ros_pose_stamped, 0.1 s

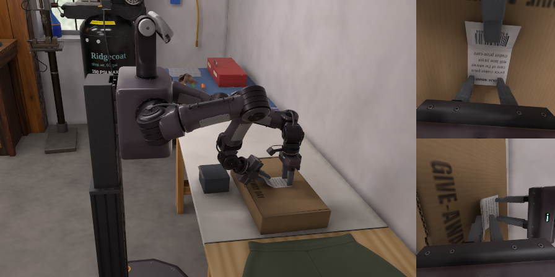R 519 -43 104, 82 13 -55, 56 2 83, 13. L 613 -42 93, 4 0 -100, -2 100 0, 44. Base. Camera 30 -1276 902, 17 88 -43, 98 -17 4
right_pose: {position: {x: 0.5190, y: -0.0434, z: 0.1041}, orientation: {x: 0.596, y: 0.650, z: 0.369, w: 0.294}}
right_gripper: {position: 0.0131}
left_pose: {position: {x: 0.6131, y: -0.0418, z: 0.0926}, orientation: {x: -0.011, y: 1.000, z: 0.000, w: 0.018}}
left_gripper: {position: 0.0443}
base: {forward: 0.0000, left: 0.0000, turn_left: 0.000}

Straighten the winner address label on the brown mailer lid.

right_pose: {position: {x: 0.5090, y: -0.0447, z: 0.1071}, orientation: {x: 0.598, y: 0.650, z: 0.368, w: 0.290}}
left_pose: {position: {x: 0.6129, y: -0.0415, z: 0.0907}, orientation: {x: -0.011, y: 1.000, z: 0.001, w: 0.019}}
left_gripper: {position: 0.0444}
